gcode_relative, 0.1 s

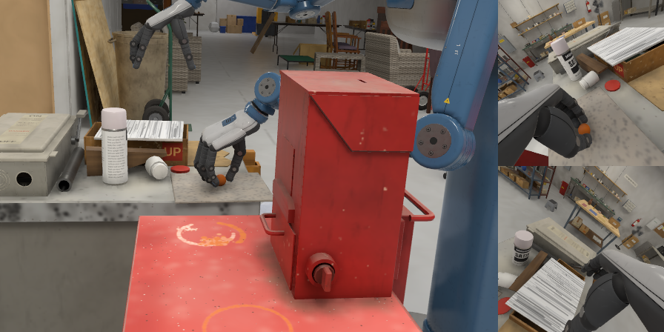R 749 -365 1090, 0 0 -100, 100 0 0, 136, tips 21 -15 175, 30 148 177, 6 149 178, -18 150 173, -40 147 146. L 596 -56 836, 0 -18 -98, -100 -1 1, 25, tips 22 -42 177, 30 -88 178, 6 -88 178, -18 -82 173, -40 -84 155. Camera 729 1420 1302, -13 -95 -28, -99 13 4

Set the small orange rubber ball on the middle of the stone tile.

T2 G91 G1 X0.0 Y0.0 Z0.0 A0.0 B0.0 C0.0 S26.7
T2 M100 (index) -0.1 -1.6 0.2
